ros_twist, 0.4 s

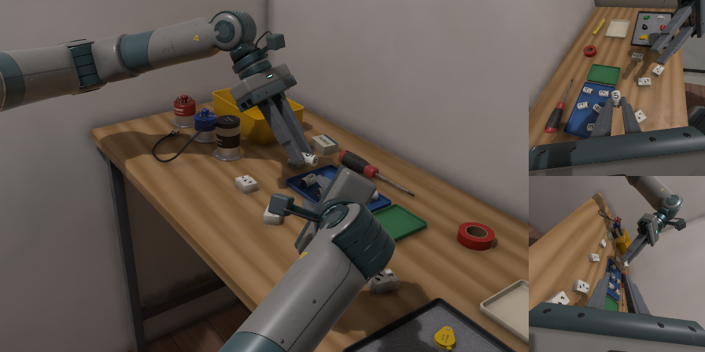R 608 361 937, -15 94 -32, 46 35 82, 33. L 579 527 923, 52 -34 -79, -52 -85 2, 20. Camera 584 -402 1392, -7 87 -49, 100 8 1

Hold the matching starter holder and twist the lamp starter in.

right_twist: {linear: {x: 0.001, y: 0.118, z: -0.004}, angular: {x: -0.06, y: -0.24, z: 0.05}}
right_gripper: {position: 0.033}
left_twist: {linear: {x: -0.018, y: -0.056, z: 0.012}, angular: {x: -0.02, y: -0.07, z: -0.66}}
left_gripper: {position: 0.000}
